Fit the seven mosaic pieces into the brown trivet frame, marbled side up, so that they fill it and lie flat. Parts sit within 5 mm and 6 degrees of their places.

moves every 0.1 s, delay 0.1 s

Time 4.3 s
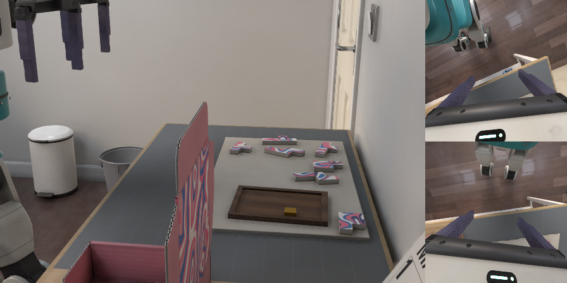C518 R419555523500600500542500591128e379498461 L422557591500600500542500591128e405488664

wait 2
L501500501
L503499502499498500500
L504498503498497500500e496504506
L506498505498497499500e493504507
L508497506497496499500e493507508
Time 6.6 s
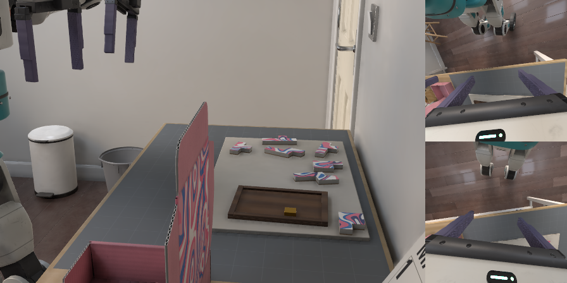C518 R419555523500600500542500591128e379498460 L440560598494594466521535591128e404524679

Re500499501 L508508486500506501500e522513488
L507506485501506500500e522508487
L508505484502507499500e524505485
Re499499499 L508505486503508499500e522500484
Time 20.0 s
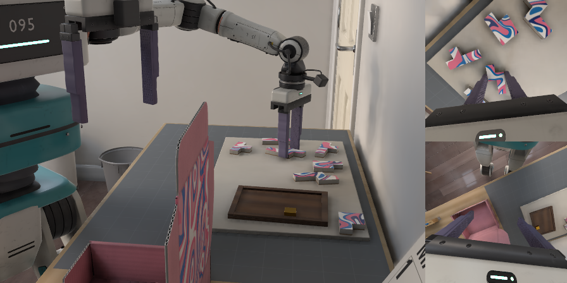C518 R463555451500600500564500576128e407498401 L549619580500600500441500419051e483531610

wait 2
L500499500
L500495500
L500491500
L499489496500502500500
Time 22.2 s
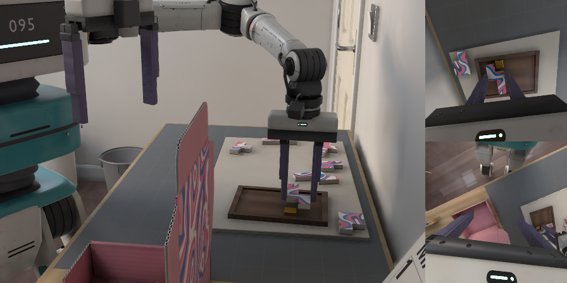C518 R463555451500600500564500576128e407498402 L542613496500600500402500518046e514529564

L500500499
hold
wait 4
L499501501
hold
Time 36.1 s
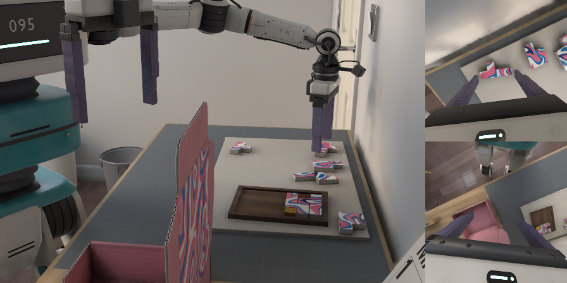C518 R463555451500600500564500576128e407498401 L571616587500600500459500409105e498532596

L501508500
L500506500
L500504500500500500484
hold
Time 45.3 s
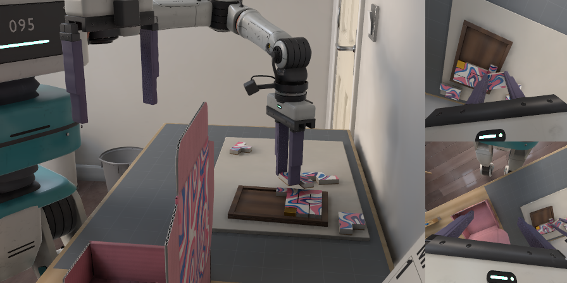C518 R463555451500600500564500576128e407498401 L537612515501600500474500597046e506529584

L472505464500533501500e511500475
L482504476500522501500
L491501489499511500500
L497500496499504500500
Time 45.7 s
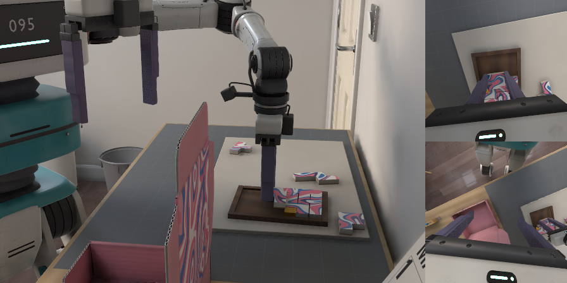C518 R463555451500600500564500576128e407498401 L527613502500600501516499599046e511529573

L499500499
hold
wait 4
L500500500500499500500
L501501500
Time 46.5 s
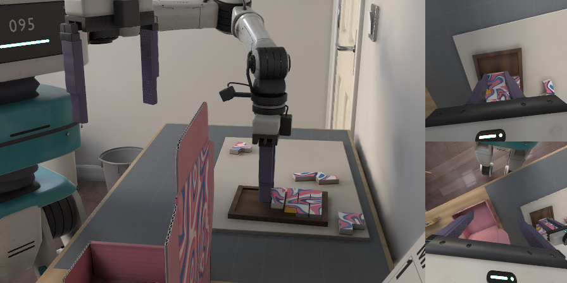C518 R463555451500600500564500576128e407498401 L527613501500600500519500598046e511529573

L501502500
L500503500
L500505500
L500507500
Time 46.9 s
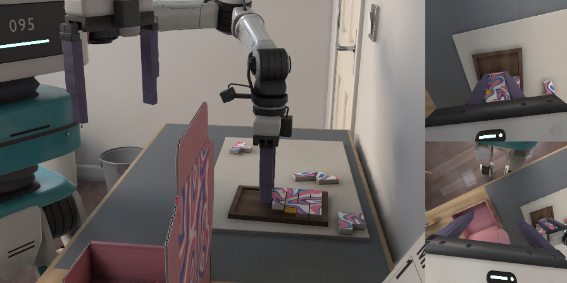C518 R463555451500600500564500576128e407498401 L527614501500600500519500598046e511529573

L500507500
L500505500
L501503500
L501501499
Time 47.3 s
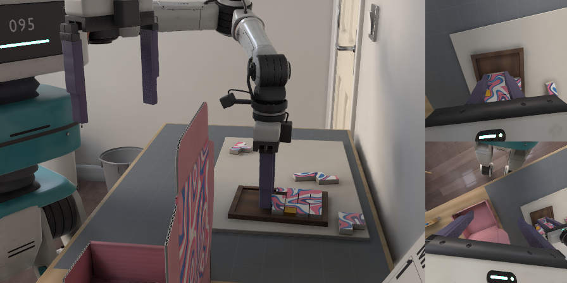C518 R463555451500600500564500576128e407498401 L527617501500600500519500598046e511530572

L501500499
hold
L500501500
hold
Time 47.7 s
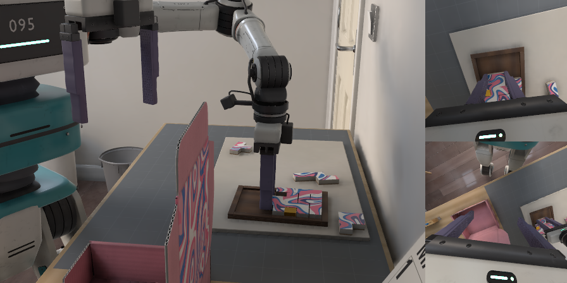C518 R463555451500600500564500576128e407498401 L527617501500600500519500598046e511530572

hold
hold
L500500500500500500510
L500500500500500500506
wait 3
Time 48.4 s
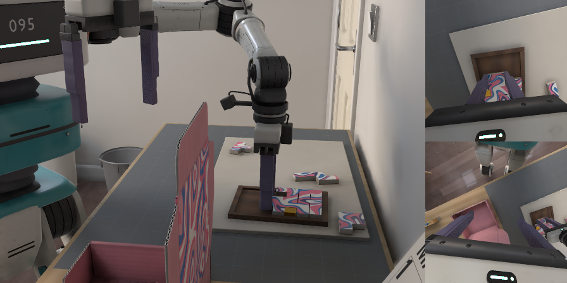C518 R463555451500600500564500576128e407498401 L527618501500600500519500598052e511530572

hold
L500498500
L500493500
L500489503500499500500
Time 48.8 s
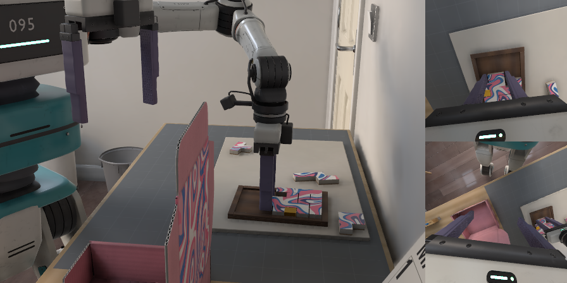C518 R463555451500600500564500576128e407498401 L527617501500600500519500598052e511530572

L500488507500497500500
L498487519500491500505
L497488537500483500500
L496491553500477500500
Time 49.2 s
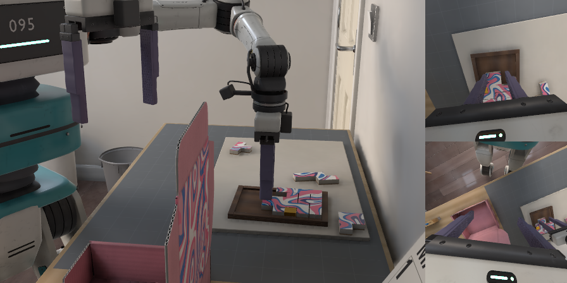C518 R463555451500600500564500576128e407498401 L527612505500600500512500599052e509529577

L495495563500472501500
L494499568500470501500
L493501569501470500500
L494504569501469500500
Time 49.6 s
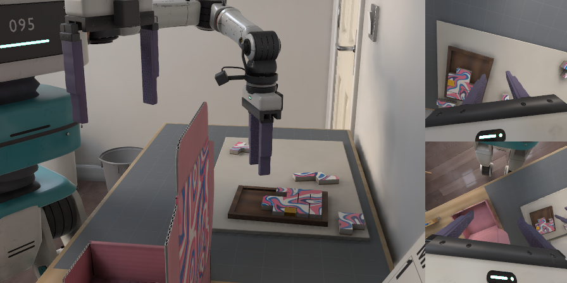C518 R463555451500600500564500576128e407498401 L525609528500600499477501597057e494530600

L494507568501469501500e449507535
L494509569501470501500e449508529
L494509569501470500500e450506523
L495508565501471500500e455505517
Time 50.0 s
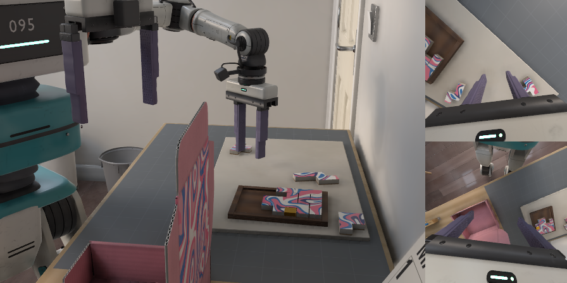C518 R463555451500600500564500576128e407498401 L522612562500600499431500572057e471533617

L495507557500474500500
L496505543500481500500
L498503525501489500500
L500501511501495500500
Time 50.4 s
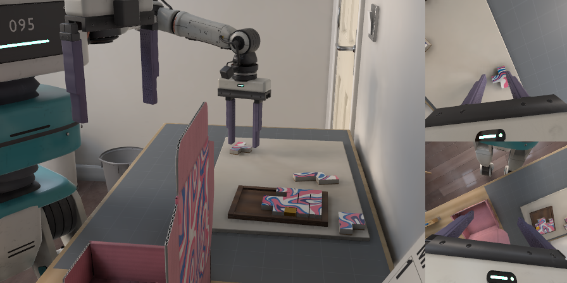C518 R463555451500600500564500576128e407498401 L520615586500600499410501543057e454534623

hold
hold
hold
hold
hold
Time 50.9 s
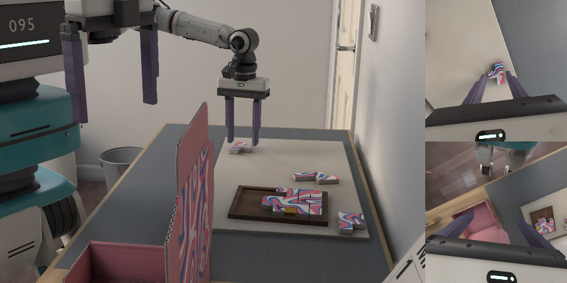C518 R463555451500600500564500576128e407498401 L519615590500600500407500536057e453534623

L500502500
L500504500
L500507501
L500508501
L500506500
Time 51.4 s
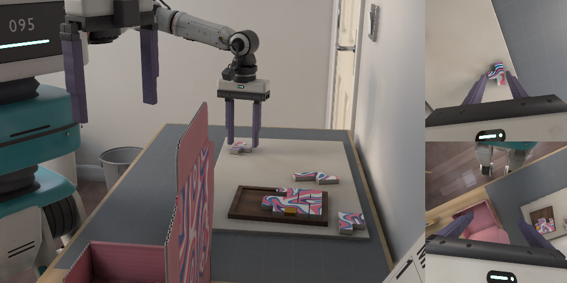C518 R463555451500600500564500576128e407498401 L519617590500600500407500537057e453534623

L500504500500501500484
L500502500
hold
hold
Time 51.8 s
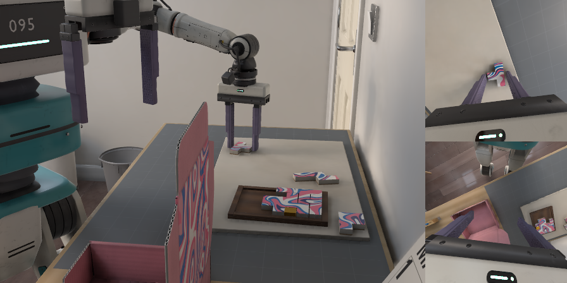C518 R463555451500600500564500576128e407498401 L520619590500600500407500537057e454534623

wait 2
L500499500
L500495500
L500491499500499500500
L500489495500497501500
